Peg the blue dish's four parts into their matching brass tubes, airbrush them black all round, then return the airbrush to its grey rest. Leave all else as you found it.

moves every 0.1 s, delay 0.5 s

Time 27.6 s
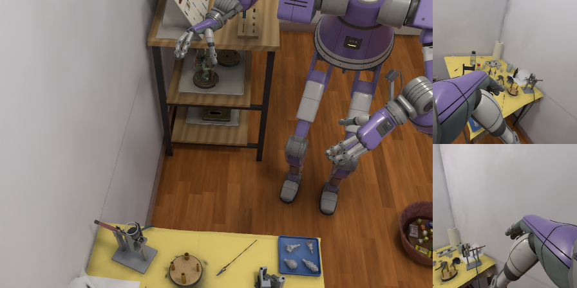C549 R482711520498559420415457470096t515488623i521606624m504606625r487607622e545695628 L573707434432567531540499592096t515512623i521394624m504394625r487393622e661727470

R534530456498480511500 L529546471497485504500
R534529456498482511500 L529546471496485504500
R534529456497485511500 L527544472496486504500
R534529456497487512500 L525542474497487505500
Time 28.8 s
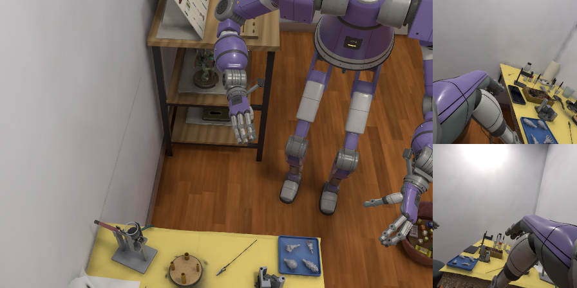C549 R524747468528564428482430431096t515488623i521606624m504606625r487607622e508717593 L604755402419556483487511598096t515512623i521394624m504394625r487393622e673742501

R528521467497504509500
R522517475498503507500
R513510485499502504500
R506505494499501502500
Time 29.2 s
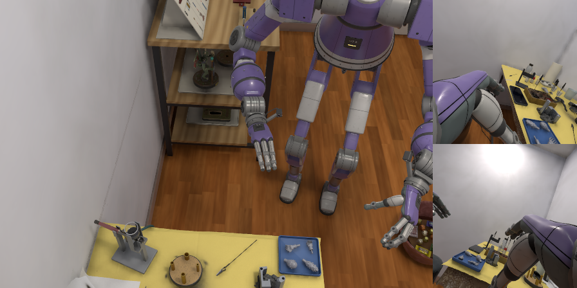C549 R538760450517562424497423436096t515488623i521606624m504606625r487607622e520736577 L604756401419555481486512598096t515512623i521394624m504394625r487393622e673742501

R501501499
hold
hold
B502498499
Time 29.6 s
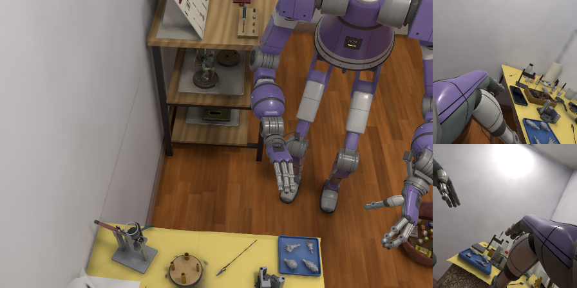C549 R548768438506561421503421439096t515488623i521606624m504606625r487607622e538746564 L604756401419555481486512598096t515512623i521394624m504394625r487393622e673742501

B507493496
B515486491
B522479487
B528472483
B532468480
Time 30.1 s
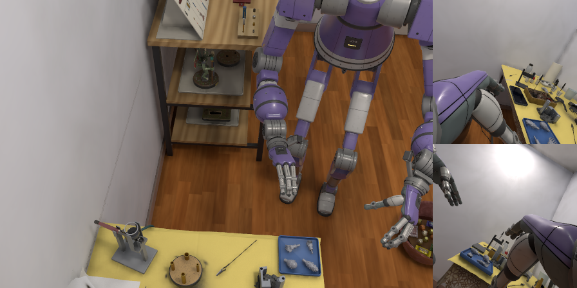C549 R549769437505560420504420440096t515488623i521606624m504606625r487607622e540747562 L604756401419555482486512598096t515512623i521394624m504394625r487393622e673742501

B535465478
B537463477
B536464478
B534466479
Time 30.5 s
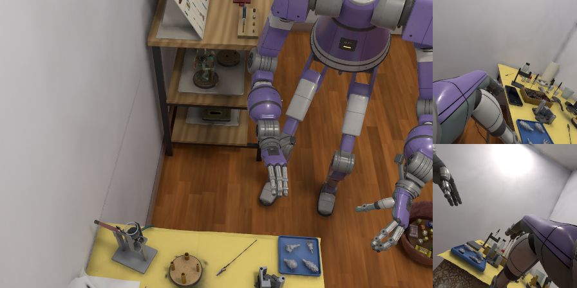C549 R541769435503560420502420440096t515488623i521606624m504606625r487607622e534747560 L595756398418555483488512599096t515512623i521394624m504394625r487393622e666742496

L502499501500500500500 B531468480
L500500500 B526474484
B520481488
B513488492
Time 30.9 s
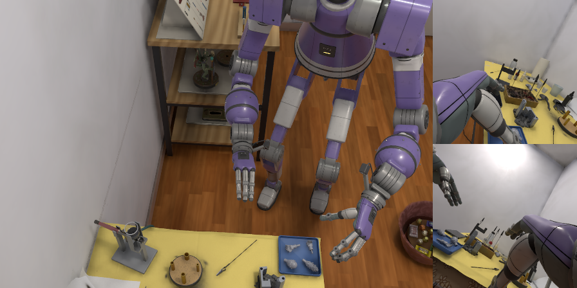C549 R518769432499560420499420440096t515488623i521606624m504606625r487607622e516747557 L571756392418555488493512599096t515512623i521394624m504394625r487393622e643742485

B506494496
B504495498
B507491498
B513484496
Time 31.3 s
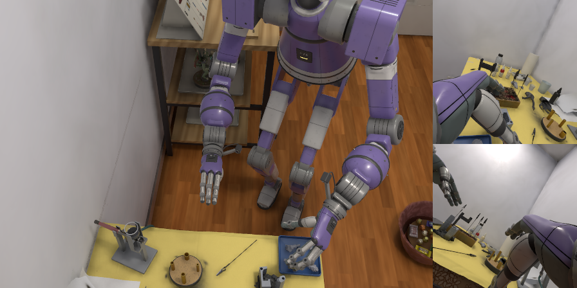C549 R491769429494560420495420440096t515488623i521606624m504606625r487607622e499747554 L540756386417556493500512599096t515512623i521394624m504394625r487393622e623742475

B519476495
B524470493
B526467492
B527465491
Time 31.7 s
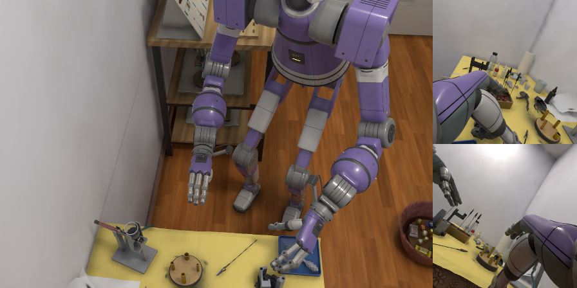C549 R484769428492560420494420440096t515488623i521606624m504606625r487607622e495747554 L533756385417555494501512599096t515512623i521394624m504394625r487393622e616742473

B528464492
B527466492
B523470493
B519475494
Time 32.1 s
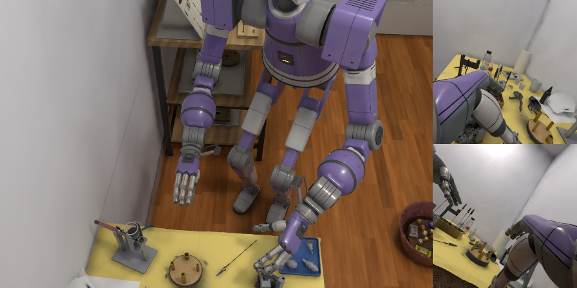C549 R472769428491560421493420440096t515488623i521606624m504606625r487607622e484747553 L520756383417555496503512599096t515512623i521394624m504394625r487393622e605742470

B515481495
B510488497
hold
hold
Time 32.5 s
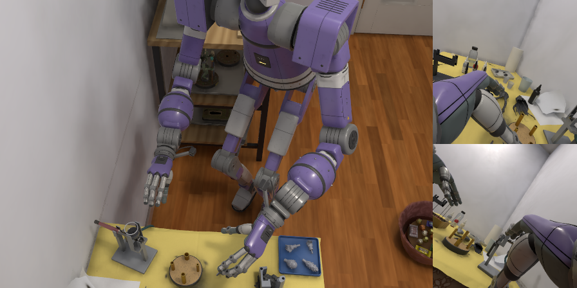C549 R451769427489560421492420440096t515488623i521606624m504606625r487607622e466747552 L498756381417556498505512599096t515512623i521394624m504394625r487393622e585742466

hold
hold
hold
hold
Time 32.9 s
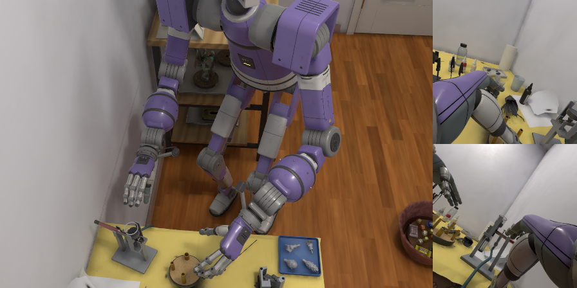C549 R439769427488560421491420441096t515488623i521606624m504606625r487607622e456747551 L485756381417556499507512599096t515512623i521394624m504394625r487393622e573742464

hold
R500501500 L500501500
R500506500e500505500 L500506500e499506501
R500512501e501511500 L500513501e498513502
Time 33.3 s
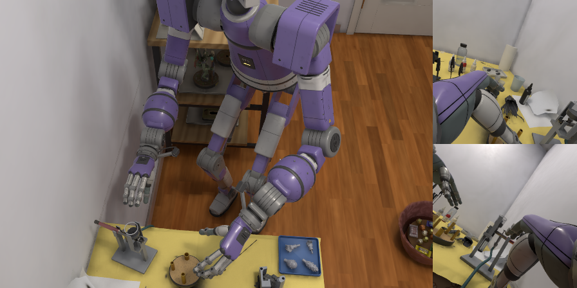C549 R439769427488560421491420441096t515488623i521606624m504606625r487607622e456747551 L486756381417555499507512599096t515512623i521394624m504394625r487393622e573742464

R501515501e501514501 L500515501e497516502
R500508500e500510500 L500508499e497512501
L500501499
R499500499
hold
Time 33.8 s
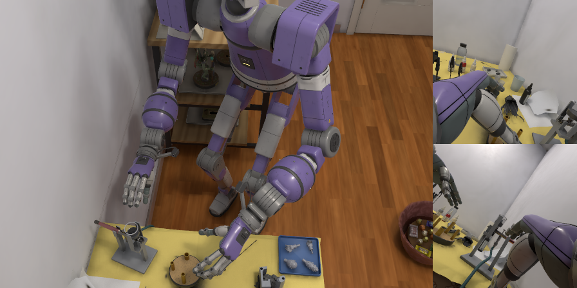C549 R439769427488560421491420441096t515488623i521606624m504606625r487607622e456747551 L485756381417555499507512599096t515512623i521394624m504394625r487393622e573743464

hold
R500500500
L496506500
L490515500
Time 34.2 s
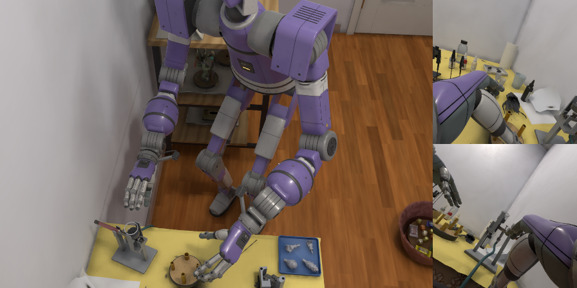C549 R439773427488560421491420441096t515488623i521606624m504606625r487607622e456751551 L486761381417555499507512599096t515512623i521394624m504394625r487393622e572748465

L485523500
L483528499
L483529500
L483528499
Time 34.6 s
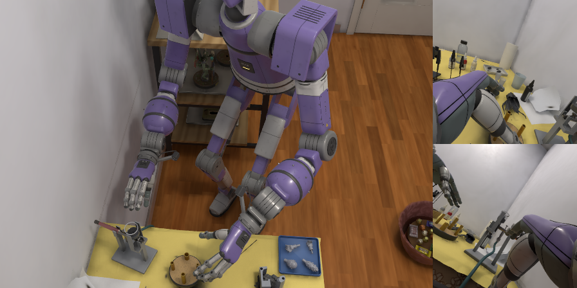C549 R439774427488560421491420441096t515488623i521606624m504606625r487607622e456751551 L486760381417555499507512599096t515512623i521394624m504394625r487393622e572748465

L484527500
L485524500
L489518500
L494509500
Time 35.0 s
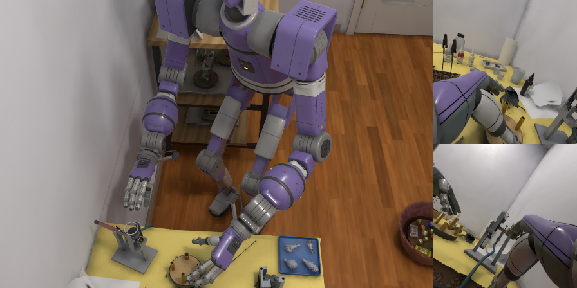C549 R439773427488560421491420441096t515488623i521606624m504606625r487607622e456751551 L479770380417555499507512599096t515512623i521394624m504394625r487393622e568748464

hold
hold
L501500500
Lt500495501i500505501m500506500r500506500
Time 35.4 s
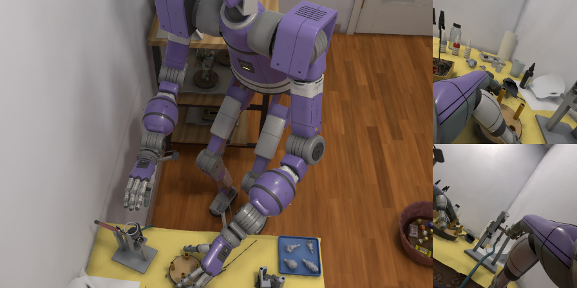C549 R439774427488560421491420441096t515488623i521606624m504606625r487607622e456751551 L473781380417555499507512599096t515512623i521394624m504394625r487393622e562749462

Lt500489501i500511501m500511500r500511500
Lt500489501i500512501m500512500r500512500
Lt500487500i500512500m500512500r500512500
Lt500501500m500512500r500512500
Li500498500m500512500r500501500
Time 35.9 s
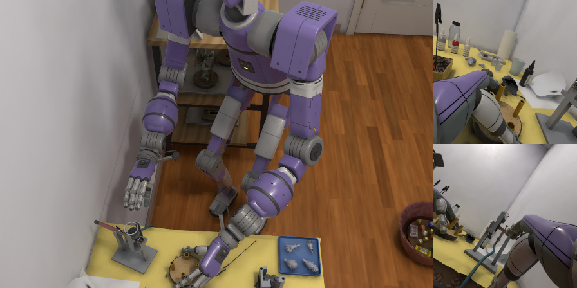C549 R439774427488560421491420441096t515488623i521606624m504606625r487607622e456751551 L472782380417555499506512599096t515512623i521394624m504394625r487393622e561748462

Lt499495500i500501500m500499500
Lt500476501i500508501m500499500r500501500
Lt501461498i500518500m500503499r500504500
Lt501457495i500523499m500510499r500506500
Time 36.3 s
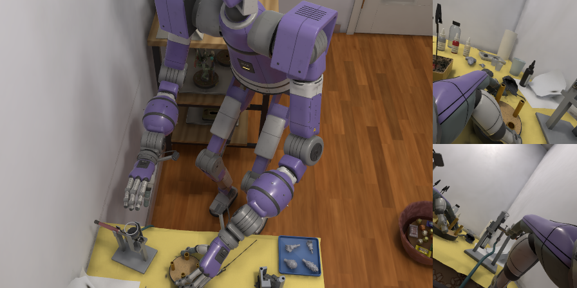C549 R439774427488560421491420441096t515488623i521606624m504606625r487607622e456751551 L472782380417555499506512599079t516501624i521408625m504408625r487406622e561748462

Lr501508500
Lt500462495m500510499
Lr501509501
hold
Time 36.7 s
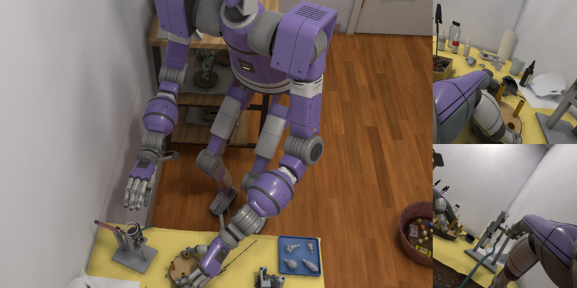C549 R439773427488560421491420441096t515488623i521606624m504606625r487607622e456751551 L472782380417555499507512599075t517499624i521409625m504411625r487406621e561748462

hold
L500494500
L500487501
L500484502499503500500t500463495r500508500
L502485506499507500500
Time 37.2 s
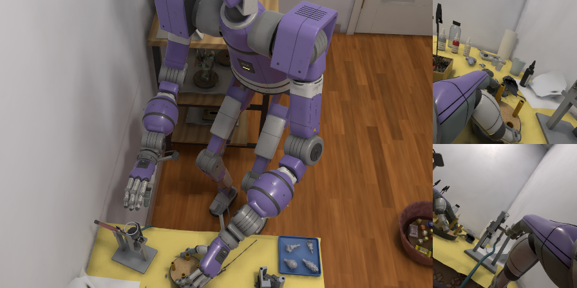C549 R439774427488560421491420441096t515488623i521606624m504606625r487607622e456751551 L472782380417555499506512599070t517496624i521411625m504412625r488406622e561748462

L505490511500512500500
L507496517500517500500
L508500519500519499500
L510502519500520499500e523479476
L509501519500520500500t504463496e510490489
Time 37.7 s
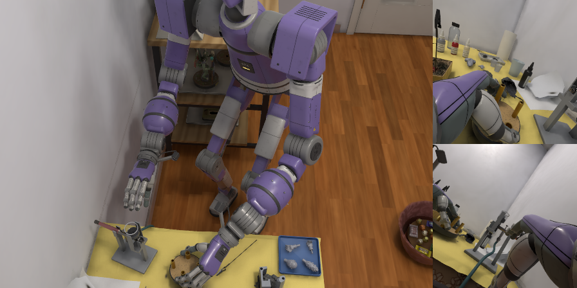C549 R439774427488560421491420441096t515488623i521606624m504606625r487607622e456751551 L472779381417556500508512599070t515496624i521412625m504412625r487406622e562749462

L508500519500520501500e502498497
L506499516500517501500e498501499
L505499512500512501500e497500499
L503499507500507501500e499499499
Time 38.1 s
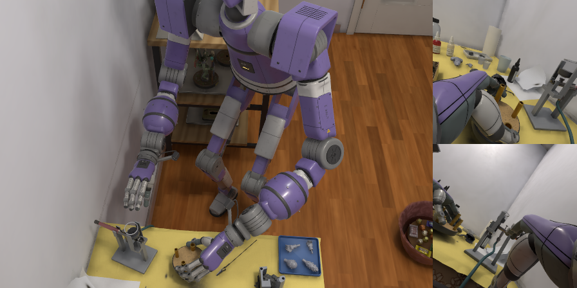C549 R439774427488560421491420441096t515488623i521606624m504606625r487607622e456751551 L474777387418556515525512596070t514496624i521412625m504412625r487406621e574741452

L501499503
hold
Lt504463495
L500500500
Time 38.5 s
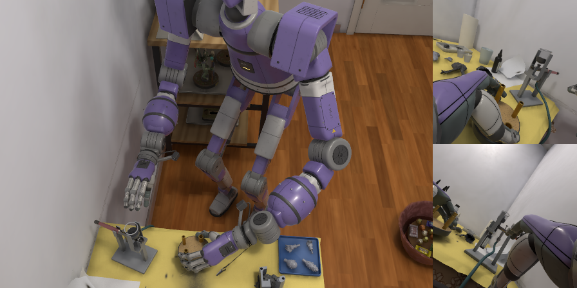C549 R439774427488560421491420441096t515488623i521606624m504606625r487607622e456751551 L478778396426556538553512584070t515496624i521412625m504412625r487406621e577739450

L501503500501498499500
L501507501503496499500
L501508501502496499500
L500507501
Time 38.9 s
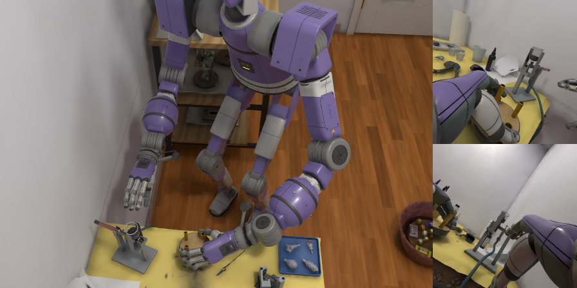C549 R439774427488560421491420441096t515488623i521606624m504606625r487607622e456751551 L478778398428555543558513581070t515496624i521412625m504412625r487406621e576739449

hold
L501501499
hold
hold
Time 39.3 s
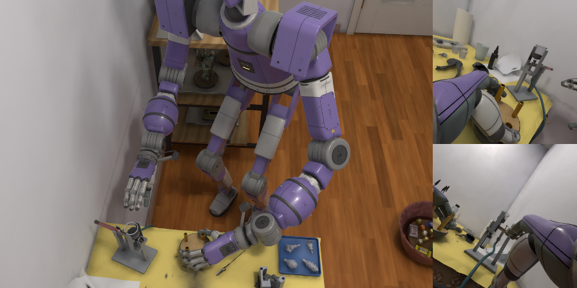C549 R439774427488560421491420441096t515488623i521606624m504606625r487607622e456751551 L478780398427555542555510583069t516496624i521412625m504412625r487406621e576739450

L500499500
hold
hold
hold
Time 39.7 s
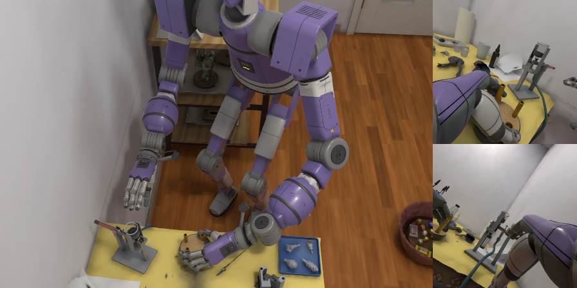C549 R439773427488560421491420441096t515488623i521606624m504606625r487607622e456751551 L478782398427555541554510583069t517496624i521412625m505412625r487406621e576740451

L500499500
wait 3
Lt502465496i500519499m499510498
L500500500t501483500i500509500m500505499r500504500
Lt500501500i500500501m501500500r500499500
Li500499500m500499500
Lt500501500i500499500m500498500r500498500
Lt500501500i500499500m500497500r500498500
Lt500502500i500498500m500496500r500497500
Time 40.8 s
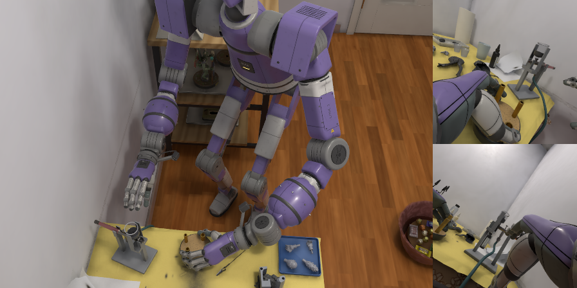C549 R439774427488560421491420441096t515488623i521606624m504606625r487607622e456751551 L479782399427555541554510583069t517496624i521412625m504412625r487406621e576740451

Lt500508500i500492500m500491500r500492500
Lt499513499i500490500m499487500r500490500
Lt499514498i500486498m499487500
Lt499507499i500493499
Lt500501500m500497500
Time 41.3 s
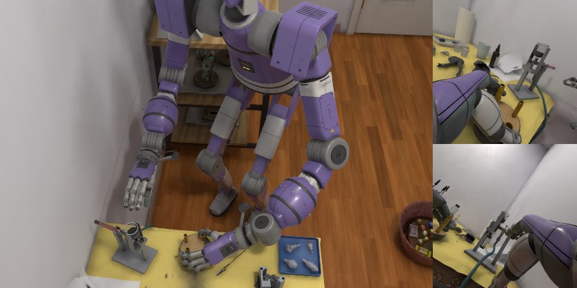C549 R439774427488560421491420441096t515488623i521606624m504606625r487607622e456751551 L478782399427555541554510583076t516499624i521408625m505409625r487403621e576740451

hold
hold
hold
L506498496
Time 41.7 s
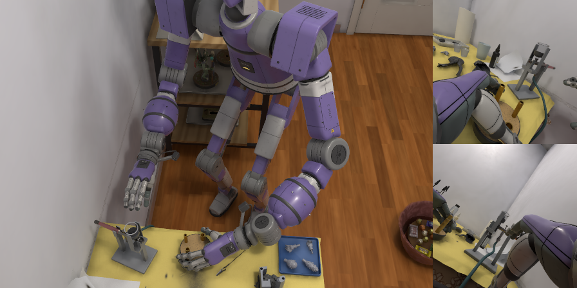C549 R439774427488560421491420441096t515488623i521606624m504606625r487607622e456751551 L478782399427555541554510583096t515513623i521395624m504395626r487393621e576740451

L516494490
L525485486
L528474484501500500500
L525470486
L520473488
L511484494
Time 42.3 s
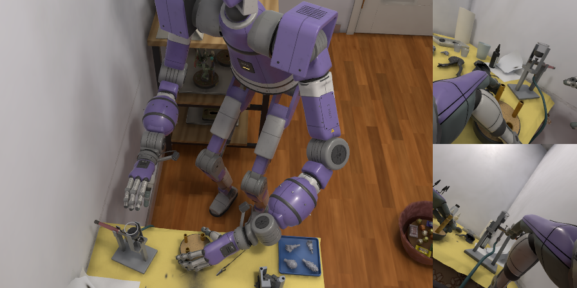C549 R439774427488560421491420441096t515488623i521606624m504606625r487607622e456751551 L479781398427555541554510583096t516512623i521394624m504394625r487393621e576740451

L504493497
hold
hold
hold
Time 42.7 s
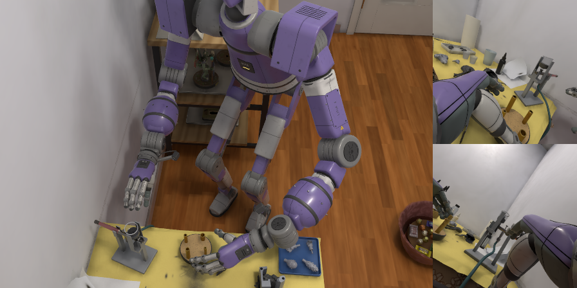C549 R439774427488560421491420441096t515488623i521606624m504606625r487607622e456751551 L490773392427555541554509584096t516512623i521394624m504394625r487393621e584735448

Lm500502500
Li498500500m500519498r500510502
Li496500500m501548484r501538496
Li495500500m502557459r502562471
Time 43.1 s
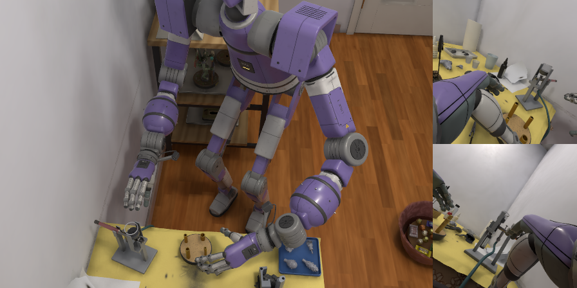C549 R439774427488560421491420441096t515488623i521606624m504606625r487607622e456751551 L493768390427555541554509583096t516512623i521394624m504394625r487393621e587733447

Lm502541453r503555446
Li498501500m501517466r502529450
hold
Lm500501495
Lr500500498
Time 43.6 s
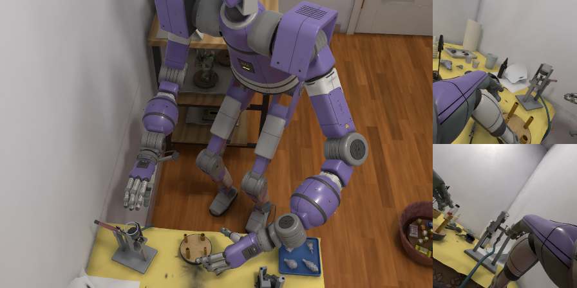C549 R439774427488560421491420441096t515488623i521606624m504606625r487607622e456751551 L493768390427555541554509583087t516512623i518393624m505427618r488417622e587733447

Rt505503501i500503499
Rt534524502i501513494m500508499r500503499
Rt557554489i503522488m500522495r499512496
Rt554581469i505532477m500536486r497525488
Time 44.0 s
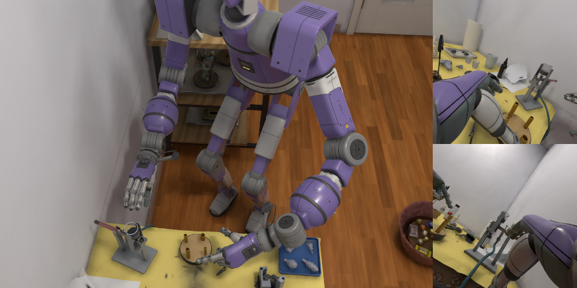C549 R439774427488560421491420441096t515488623i521606624m504606625r487607622e456751551 L493768390427555541554509583072t516512623i515395624m506456576r490460568e586733447

Rt518590453i505526479m500533483r496528483
Rt487569460
Rt477538478i501506493m501510491r498510492
Ri500504496m501507493r499508492
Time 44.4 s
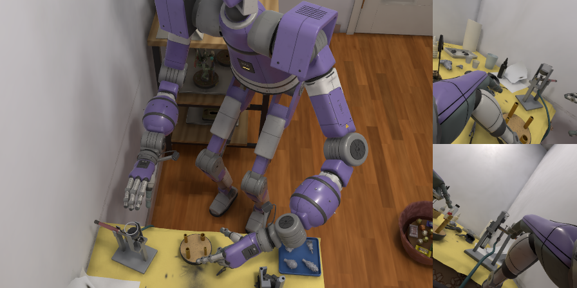C549 R439774427488560421491420441096t534499625i522612621m504610625r487608621e456751551 L493768390427555541554509583072t516512623i515395624m506456574r490460567e586733447

Rt492505498r499507493
Rt522480506i500504495
Rt525476508
Rt526475506
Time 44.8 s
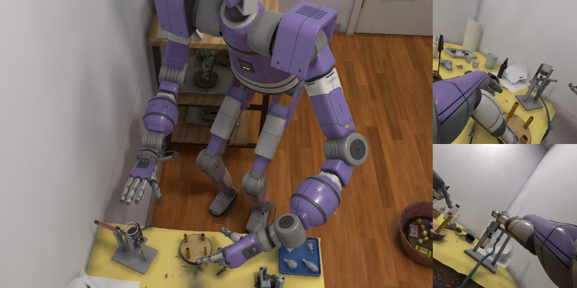C549 R439774427488560421491420441032t568596578i526639602m504647608r484637605e456751551 L493768390427555541554509583072t516512623i515395624m506456574r490460567e586733447

Rt520476502
Rt518475500
Rt515474501
Rt510473504
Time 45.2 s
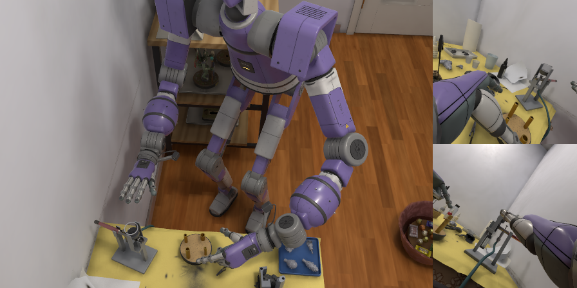C549 R439774427488560421491420441037t568595578i526641600m505653603r483645598e456751551 L493768390427555541554509583072t516512623i515395624m506456574r490460567e586733447

Rt503471508
Rt500469509
Rt498464505
Rt498461499
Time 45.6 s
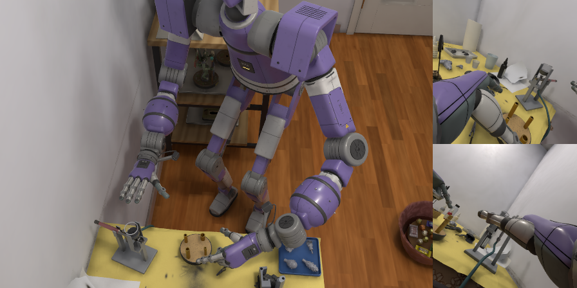C549 R439774427488560421491420441067t595564582i526641601m505653602r483645597e456751551 L493768390427555541554509583072t516512623i515395624m506456574r490460567e586733447

Rt495461497
Rt494465493
Rt493476497 L505499502499500499500t500496501i500510502
Rt490486502 L515496506498501498500t500490502i500516502
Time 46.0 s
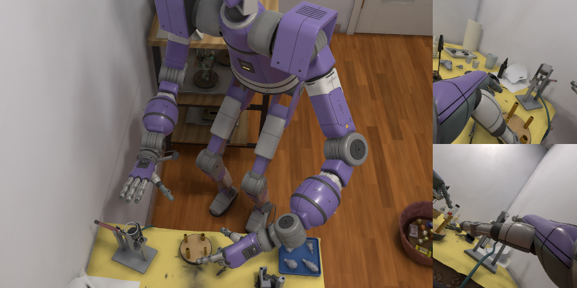C549 R439774427488560421491420441096t600530591i526641601m505653602r483645597e456751551 L493768390427555541554509583072t516512623i515395624m506456574r490460567e586733447

Rt489493506 L529493510497501496500t500489501i500516501
Rt485492509 L541489515496502494500t499487500i499512500
Rt479494512 L551488517495503493500t499490500i500511500e548469512
Rt477494512 L555490514494504492500t499489500i500512500e545465513
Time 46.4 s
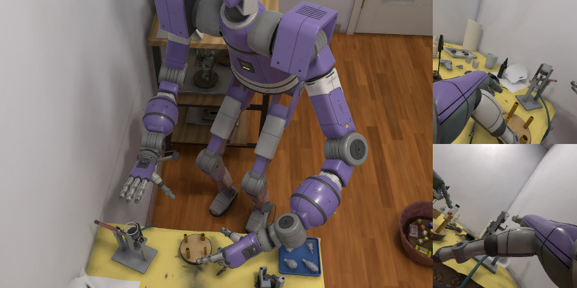C549 R439774427488560421491420441096t595485588i526641601m505653602r483645597e456751551 L493768391427555541554509583072t516512623i515395624m506456574r490460567e586733447

Rt478493508 L559493509494504491500t500488500i500512500
Rt477496508 L561497502494504490500t500489500i500512500
L559503495494505491500t500490500i500505500
L559508487494505490500t500491500i500506500
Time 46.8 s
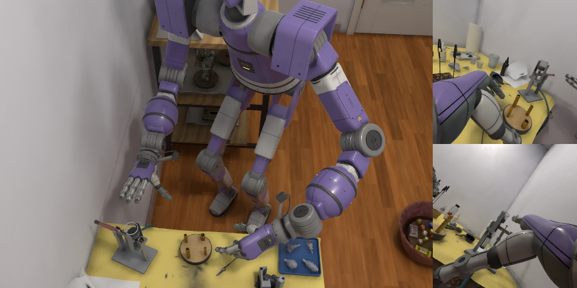C549 R439774427488560421491420441096t581477597i526641601m505653602r483645597e456751551 L506765395432562540556510582049t515498624i515413625m506456574r490460567e598728451

L556512481495505491500t500491500
L554517474495505491500t501496499i501509498r500500499
L548520471495504491500t500500499i500502500
L541521469495504492500t500499500i500501500
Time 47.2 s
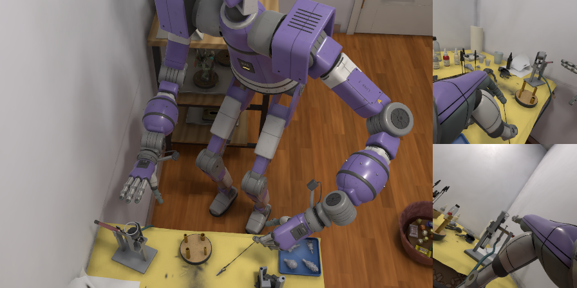C549 R439773427488560421491420441096t553472611i526641601m505653602r483645597e456751551 L530763398443573537562509578029t515485625i515428626m506457574r490460567e614714456

L534519472496504493500t501486497i501511497m500500498r500499498
L526516477497503495500t500500501i499499500m500500501r500499500
L518511485498502496500t500499500i500499500m500500501r500500501
L509505493i499492502m500500501
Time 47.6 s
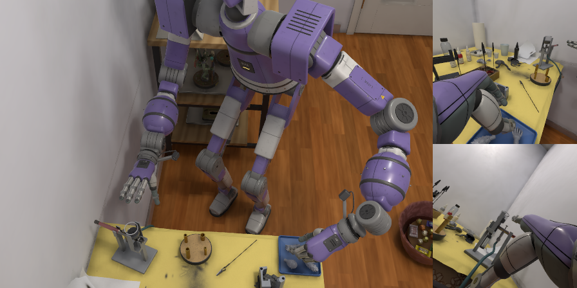C549 R439773427488560421491420441096t547473613i526641601m505653602r483645597e456751551 L551768391454582534567507574018t515477624i515432625m506457574r490460566e616711457

L502501498
hold
hold
L494504506
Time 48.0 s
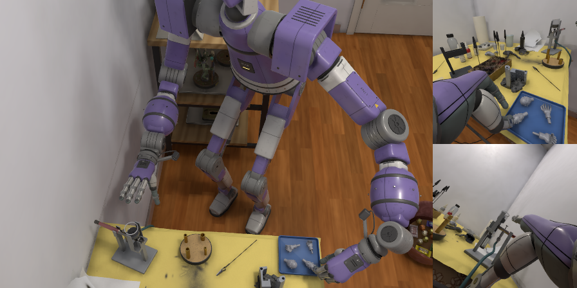C549 R439774427488560421491420441096t547472613i526641601m505653602r483645597e456751551 L567777379464588532572505570010t515472624i516438624m506457574r490459565e609715449

L489508512e507499508
L488512514501499499500e506501509
L491513510e501504506
L494514506500500500500e497507504
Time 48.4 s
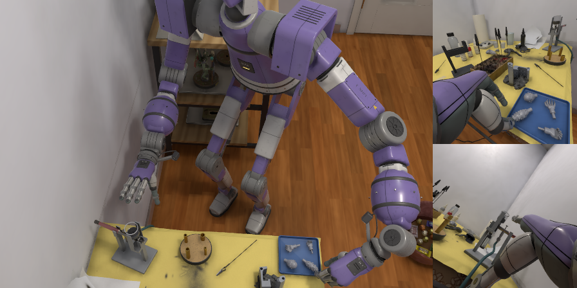C549 R439774427488560421491420441096t547472613i526641601m505653602r483645597e456751551 L568777378465588531572504569015t515474624i515432626m506457574r490460566e607715447

L496513504
hold
L499503501
Lt499501501
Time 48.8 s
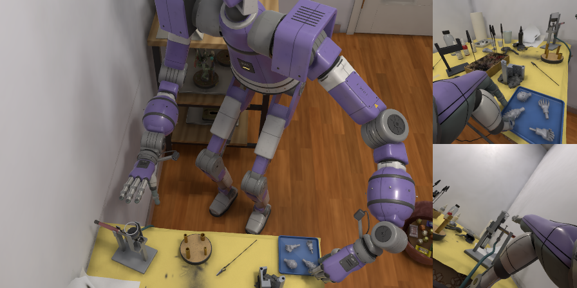C549 R439773427488560421491420441096t547472613i526641600m505653602r483645597e456751551 L565781382466588532572503570015t515474624i515432626m506457574r490460566e609715450

hold
Lt499499501i500502500
L500501500t499496500i500505500
L500500500t499495500i500505500
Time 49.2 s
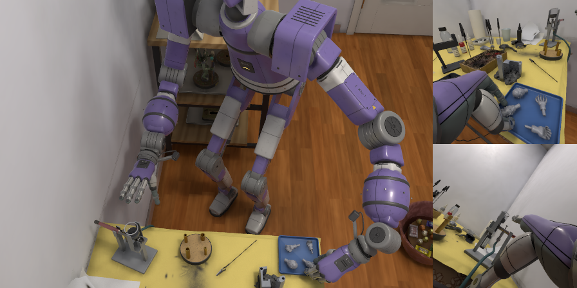C549 R439774427488560421491420441096t547472613i526641600m505653602r483645597e456751551 L563785384465588532572503569015t516474624i515432626m506457574r490460566e608718451

Lt499494500i500506500
Lt499495500i500506500
Lt499499499i500502499
Lt500495498i501505498m500500499r500500499
